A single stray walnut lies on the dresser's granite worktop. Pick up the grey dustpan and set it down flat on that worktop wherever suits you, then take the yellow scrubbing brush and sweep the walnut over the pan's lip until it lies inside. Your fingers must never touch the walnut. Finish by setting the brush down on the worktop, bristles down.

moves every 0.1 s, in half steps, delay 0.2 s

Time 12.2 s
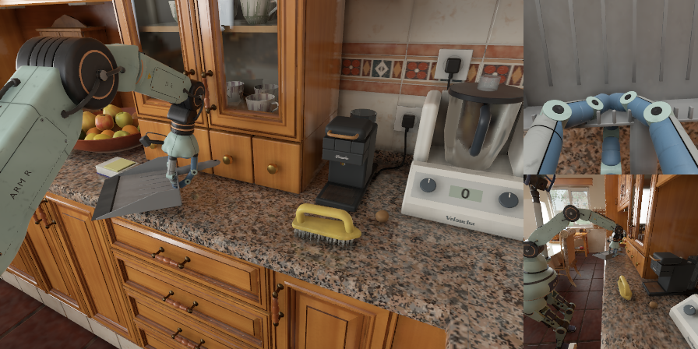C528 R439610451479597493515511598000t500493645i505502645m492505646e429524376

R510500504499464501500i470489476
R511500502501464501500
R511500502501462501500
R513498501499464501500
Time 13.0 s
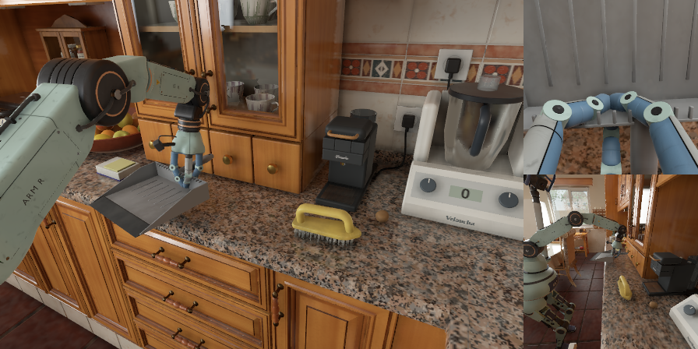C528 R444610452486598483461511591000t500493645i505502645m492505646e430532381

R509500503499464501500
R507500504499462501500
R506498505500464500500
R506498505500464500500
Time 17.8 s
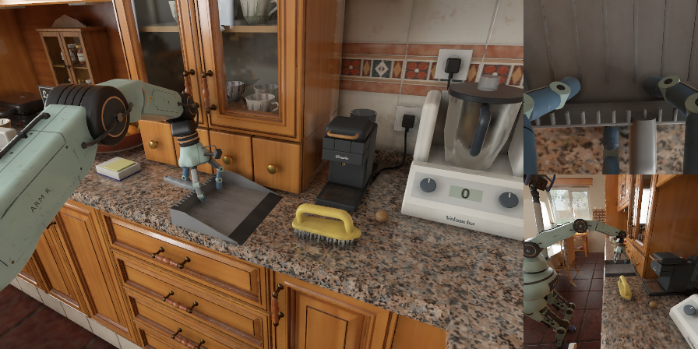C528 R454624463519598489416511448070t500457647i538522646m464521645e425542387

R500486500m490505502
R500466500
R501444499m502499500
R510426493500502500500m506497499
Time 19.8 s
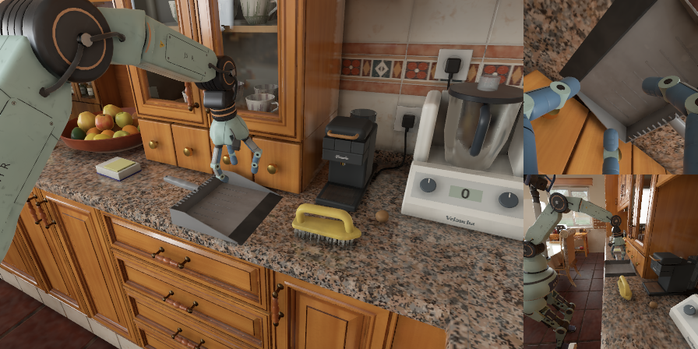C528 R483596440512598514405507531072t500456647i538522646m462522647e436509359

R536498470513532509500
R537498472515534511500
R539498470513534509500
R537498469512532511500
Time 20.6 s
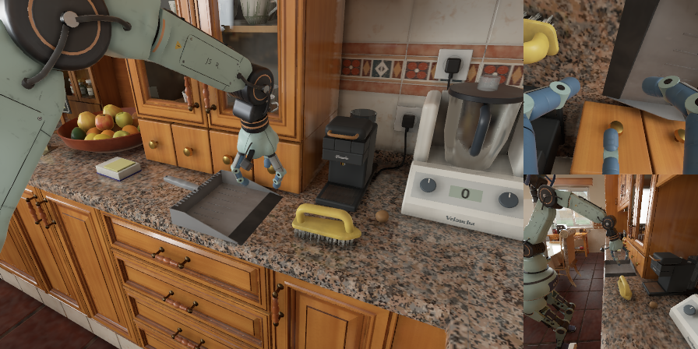C528 R500595428507595530432483572072t500456647i538522646m462522647e442504349

R539498470512532514500
R539498470512532517500
R537500472512532517500
R537500472512530517500
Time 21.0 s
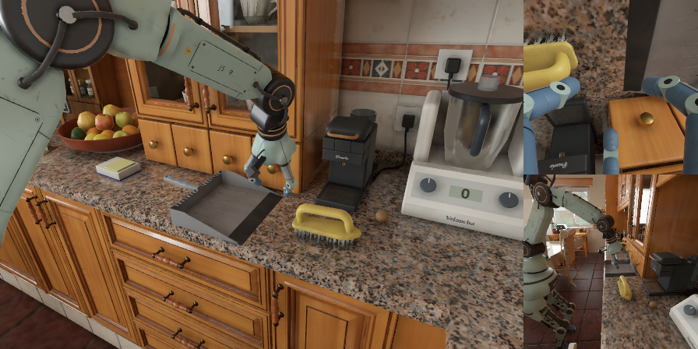C528 R508595421505593537454469583072t500456647i538522646m462522647e446503345

R536500470512530517500
R537498469511530518500
R539498470511530518500
R537500472511530518500
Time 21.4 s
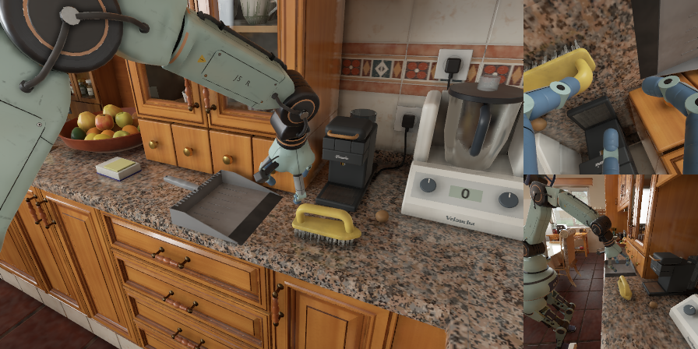C528 R516594415502590544480457588072t500456647i538522646m462522647e450504341

R537502472511530518500
R536502473511530521500
R536504476511528521500
R537510477511528521500
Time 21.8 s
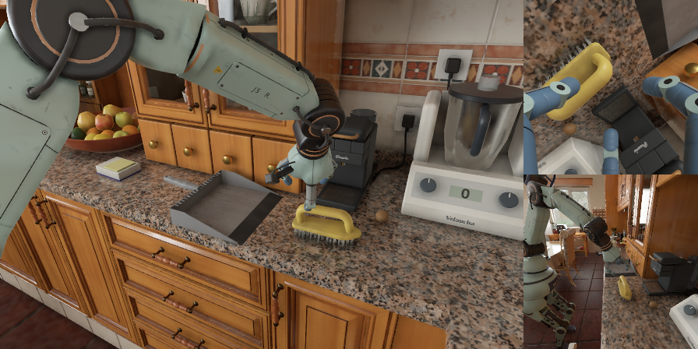C528 R524594409500586551507449586072t500456647i538522646m462522647e455506338

R536518482509528522500
R532528492508524518500
R526536502508520515500
R514532508505512510500
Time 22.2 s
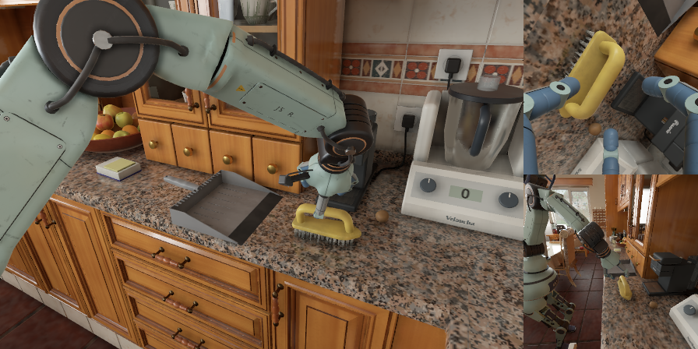C528 R531598406498582557532446578072t500456647i538522646m462522647e462510337

R505522510
R500510506
hold
R500500500
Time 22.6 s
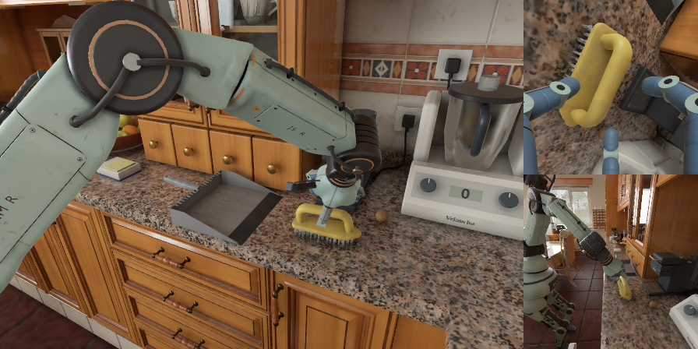C528 R533603407497581559538446575072t500456647i538522646m462522647e465514338

hold
R499500501
R499506504
R496514510
R495526517500498500500
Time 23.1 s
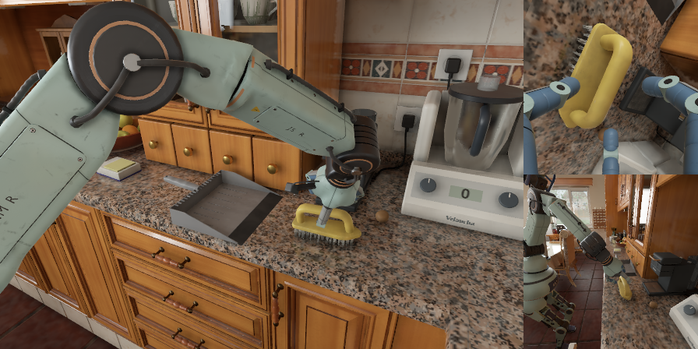C528 R533604408497581559538446575072t500456647i538522646m462522647e465514338

R495534523
R495528520
R496520513
R500508506
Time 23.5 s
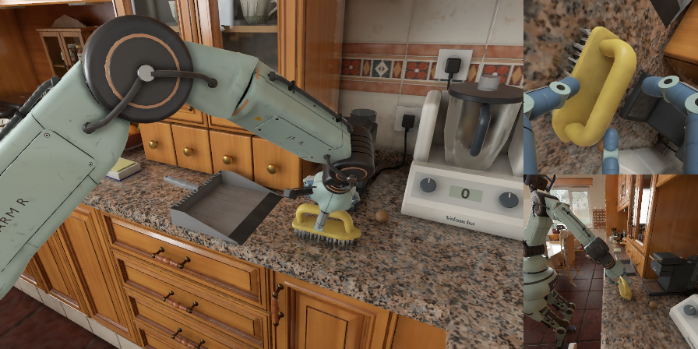C528 R532610412497581559538446575072t500456647i538522646m462522647e467517341

hold
R500500500
hold
Rt500508500i495497500m506497500
Rt500504502i496498501m505497501
Rt500505502i496498501
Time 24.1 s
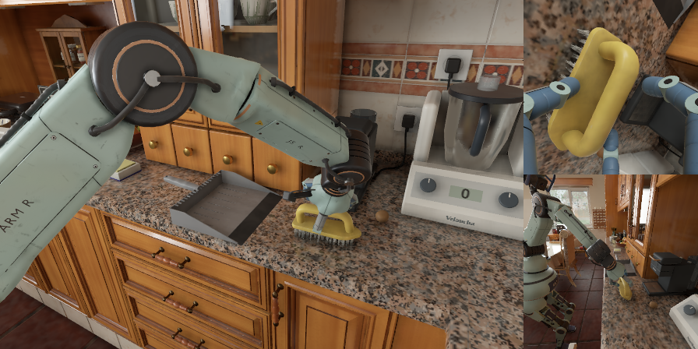C528 R532611413497581559538446575072t500457647i538522646m462522647e467518342

Rt500505502i496498501m505497501
Ri495497500m505497500
Rt500505502i495497500m506496500
Rt500505501i494497499m506496499
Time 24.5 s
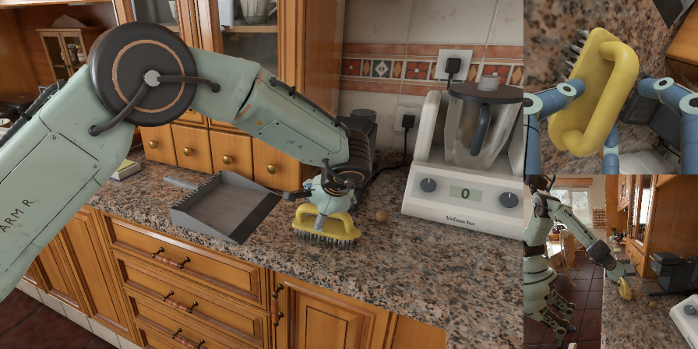C528 R532611413497581559538446575059t500464649i533519647m468519648e467518342

Rt500506501i495497500m506496499
Rt500508499i495497499m505497499
Rt500508499i495497500m506497499
Rt500509499m506497499
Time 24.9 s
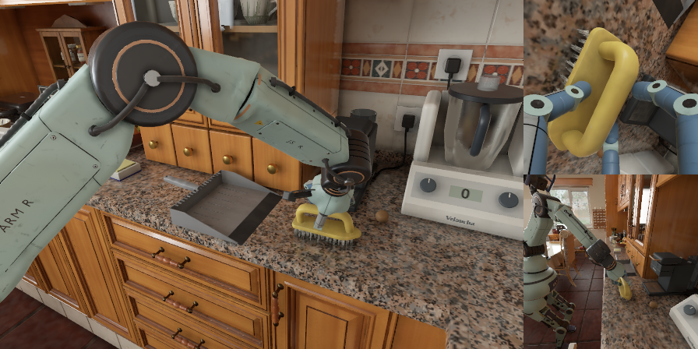C528 R532611413497581559538446575043t500472650i526515647m475515647e467518342

Rt500508499
Rt500508499i498498500m501499500
Rt500509498i497498499m499500500
R501492499t500509498m496501501
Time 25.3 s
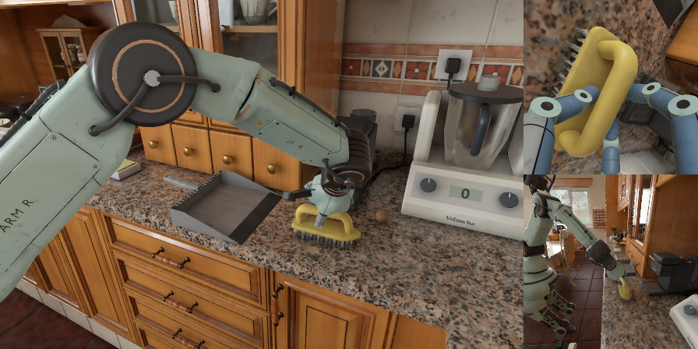C528 R532611413497581559538446575031t500480649i524514647m479513646e467518342

R507482496t500510497i497497498m495501500
R519470491500506500500t500510496i498495498m495500500
R532462486500514500500t500511496i499493498
R543468480500524500500t500512495i498492498m498497500
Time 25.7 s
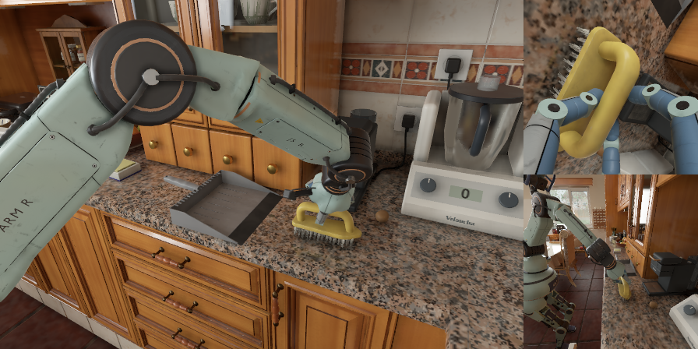C528 R534607412498581559539446575031t500486648i522516647m475515647e467517341

R552482477500534500500t500511495m502495499
R557492477501538499500t500508497i501499501m504498500
R557496477500538497500t500510496m506498500
R554496477499536499500i502498502m506499500
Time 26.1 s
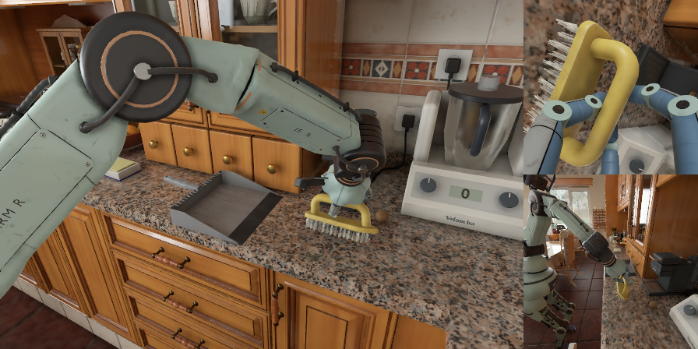C528 R544603408509580559553446565027t500490647i522514646m474514647e467516338

R554496477500538500500t500511495i502496501m506497499
R556496475500538500500t500512494i501494500m505495498
R554496477500538497500t500512493i500492498m503493498
R553496481500538497500
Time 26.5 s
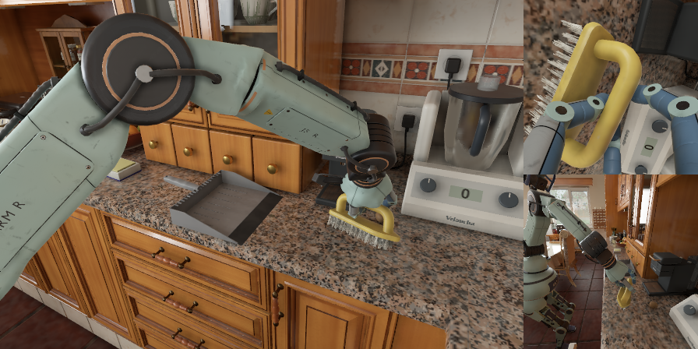C528 R557602402525580554569446548025t500493646i524516648m478516647e468517337

R553498487500538500500
R552500491499538499500
R549500497499538499500
R547500505500536497500
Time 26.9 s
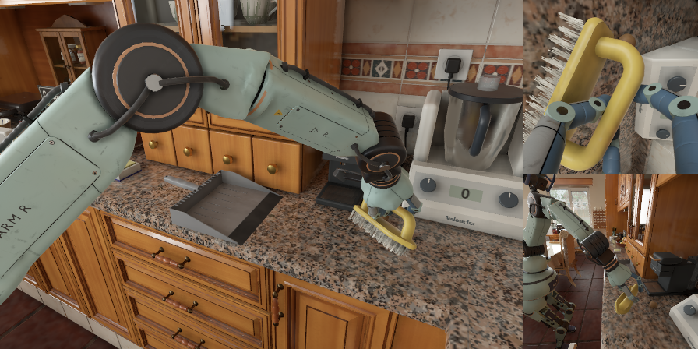C528 R569602398540580544580446526023t500495645i524516647m480513646e471520339

R547504511501538499500
R546508518500538500500
R543510527499538499500
R531514537499532499500
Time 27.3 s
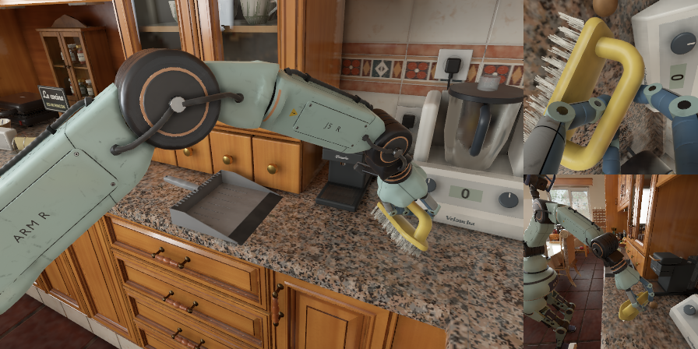C528 R580602399551580531584446503023t500495645i524516647m480513646e475529343

R520518543500524500500
R508514535501514499500
R502510521500506497500
R499504510
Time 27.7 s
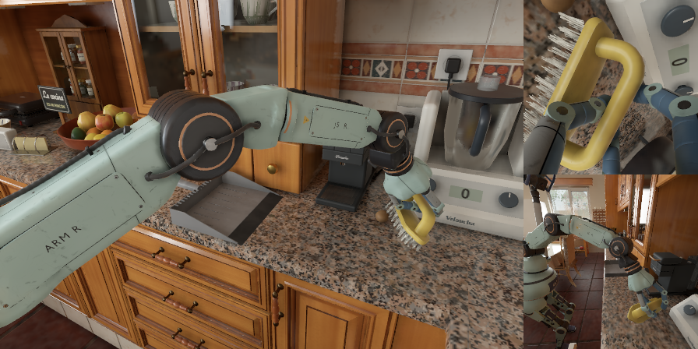C528 R587606407557580519582446484023t500495645i524516647m480513646e478542350

hold
hold
hold
R497500497500502500500
